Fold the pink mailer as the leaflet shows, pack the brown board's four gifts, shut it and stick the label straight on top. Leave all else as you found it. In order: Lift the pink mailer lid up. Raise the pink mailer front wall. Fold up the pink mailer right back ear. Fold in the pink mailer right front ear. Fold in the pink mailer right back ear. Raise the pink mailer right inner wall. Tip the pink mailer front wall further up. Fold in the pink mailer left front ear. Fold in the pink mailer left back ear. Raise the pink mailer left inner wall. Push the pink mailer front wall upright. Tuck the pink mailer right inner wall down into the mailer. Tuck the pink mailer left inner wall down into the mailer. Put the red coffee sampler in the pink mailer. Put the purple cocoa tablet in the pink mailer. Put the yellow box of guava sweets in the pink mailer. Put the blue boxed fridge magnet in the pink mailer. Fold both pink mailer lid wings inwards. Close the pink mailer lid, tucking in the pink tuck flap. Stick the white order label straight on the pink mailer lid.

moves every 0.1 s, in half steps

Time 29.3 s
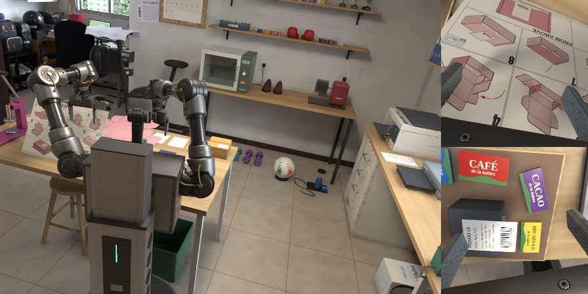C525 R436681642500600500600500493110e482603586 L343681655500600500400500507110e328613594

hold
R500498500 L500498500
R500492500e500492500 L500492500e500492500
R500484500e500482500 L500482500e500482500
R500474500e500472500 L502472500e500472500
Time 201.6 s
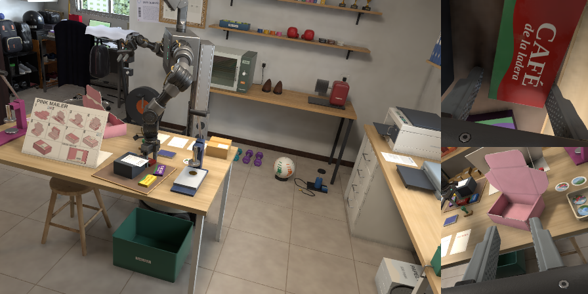C525 R336643856490535407403519517034e394634955 L432731652503600498544500590067e463609653

L500498500500500500495
L500498500500500500495
L500500500
L500500500500500500495
hold
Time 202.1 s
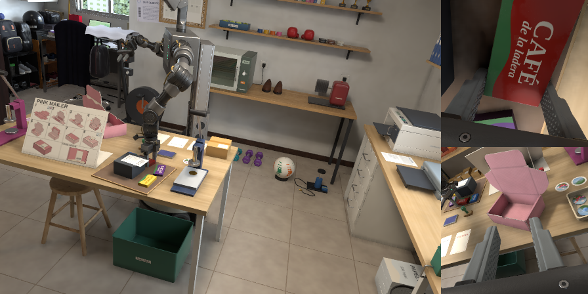C525 R336643856490535407403519517034e394634955 L432731652503600498544500590058e463609653

L500500500500500500495
L500500500500500500504
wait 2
L500480500
L500456500
L500420500
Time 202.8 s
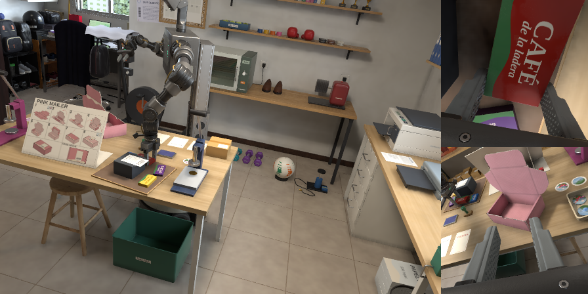C525 R335643856490535407403519517034e394634955 L432727652503600498544501590058e466607653

L499390504500498500500
L490378515505490507500
L478390533510480513500e571472515
L455430560514472518500e542488513
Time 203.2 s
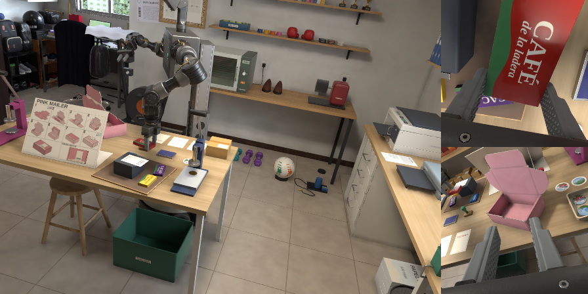C525 R336643856490535407403519517034e394634955 L429704655498600501537500593058e480599655

L435470585517466522500e506500503
L422496601519464520500e477506495
L421502605518464518500
L421502603518466516500
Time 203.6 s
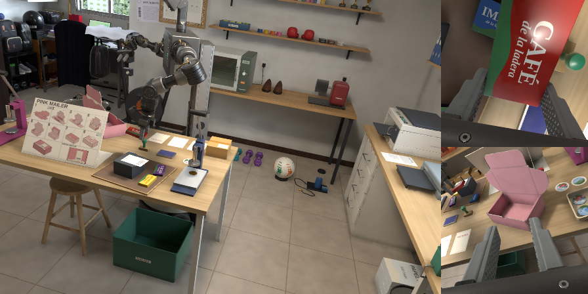C525 R335643856490535407403519518034e394634955 L415701674483598509514493599058e477600654

L423504605518466512500
L423504603515466506500
L421504603512466502500e384522493
L421502603510466497500e361522500
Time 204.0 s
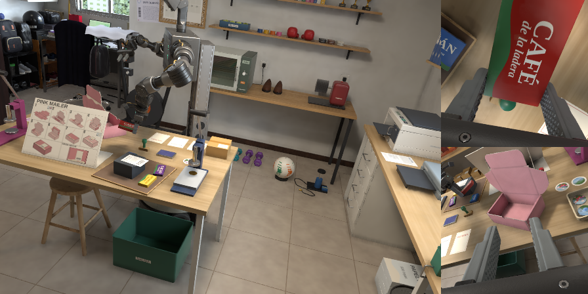C525 R336643856490535407403519517034e394634955 L399702695475596514490483598058e459604652

L421502603507464493500e339522515
L425504603504466487500e321520534
L423502605502466486500e308514557
L423504603497464480500e301508581
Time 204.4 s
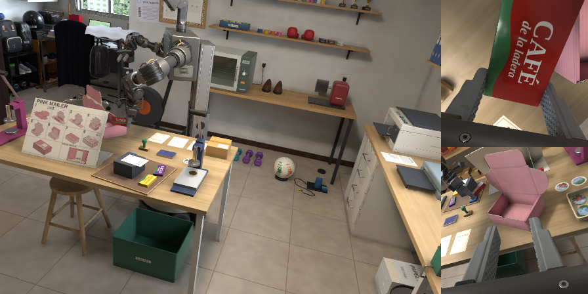C525 R336643856490535407403519518034e394634955 L383702716479597512465481592058e422608658

L421504603495464478500e306498608
L423512603491464477500
L424518601489464477500
L428528598491472481500
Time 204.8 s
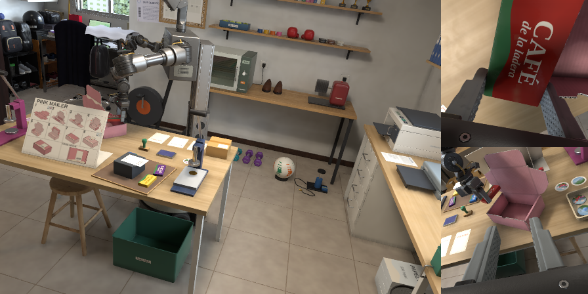C525 R335643856490535407403519518034e394634955 L366705737493600503440494580058e386609682

L432532594494480487500
L457522560497490492500
hold
L500500500500500502500
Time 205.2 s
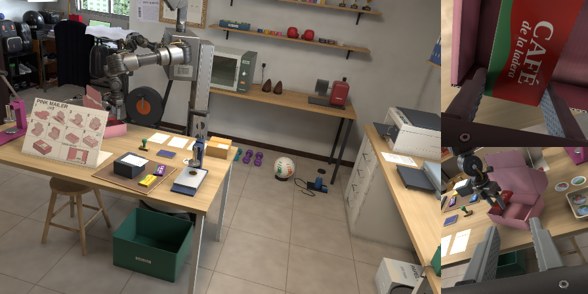C525 R335643857490535407403519517034e394634955 L356709750501600500433501574058e374613699

hold
hold
L500538500
L500578500
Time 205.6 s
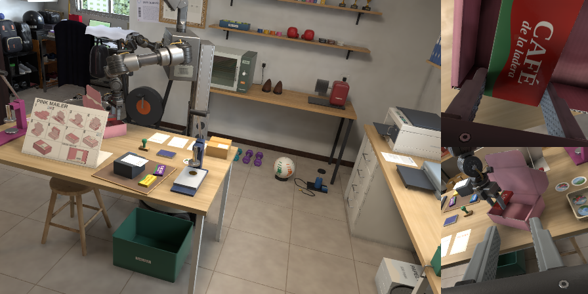C525 R336643856490535407403519517034e394634955 L357712750500600500433500574058e375615700

L502598498e507564519
L500594498e507558521
L500568498
L500542498500500502514
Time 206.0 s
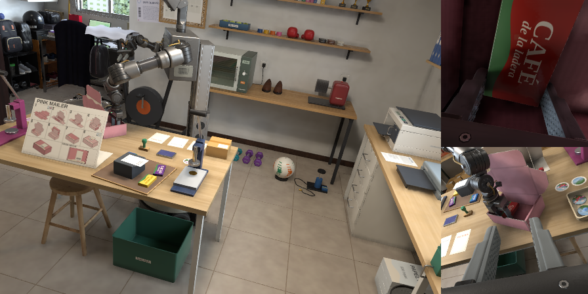C525 R335643856490535407403519517034e394634955 L357731750500600500433501574058e376627703

L500518500
hold
hold
hold
hold
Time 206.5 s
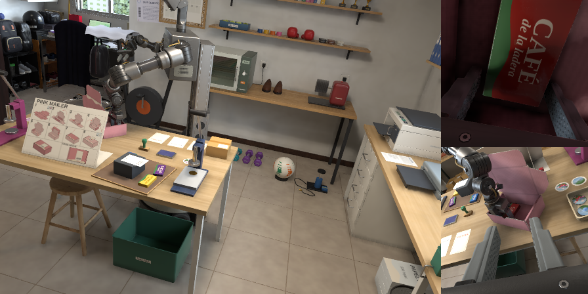C525 R335643856490535407403519517034e394634955 L357733750500600500433500574072e376628704

L502450502
L504398503
L506372499
L517380490500498498500
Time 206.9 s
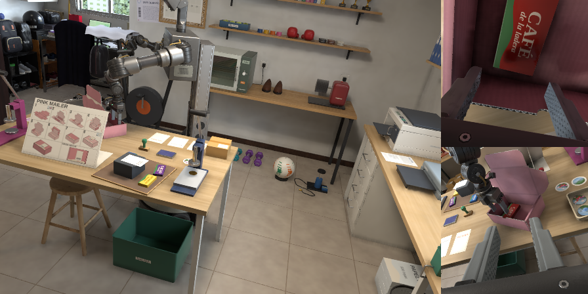C525 R335643856490535407403519517034e394634955 L358713750499600500433500574072e375618700

L537410459502490498500e524436438
L559446426506482499504e557456408
L576474403508480499500
L582492399508480499500
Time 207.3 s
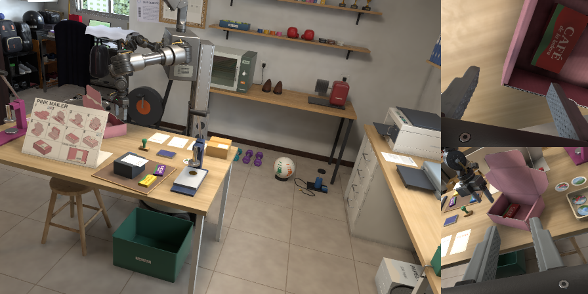C525 R335643856490535407403519517034e394634955 L370703735499600504425497566076e385608683

L581500397508478497500
L580500401506478497500
L578498403504480497500
L578498401502480498500e628484431
